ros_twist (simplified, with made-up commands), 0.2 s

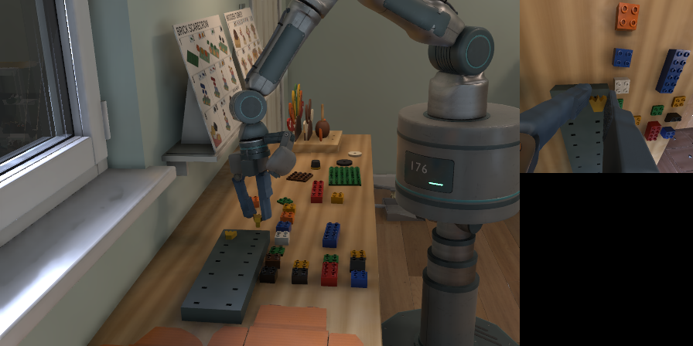R 627 -132 70, 1 17 -98, -38 91 16, 26. Base. Camera 1433 775 569, -63 -71 -31, -74 67 -4

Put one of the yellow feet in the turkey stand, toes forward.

twist: {linear: {x: -0.134, y: -0.068, z: 0.062}, angular: {x: 0.00, y: 0.00, z: 0.00}}
gripper: {position: 0.021}
cmd_vel: {linear: {x: 0.000, y: 0.000}, angular: {z: 0.00}}
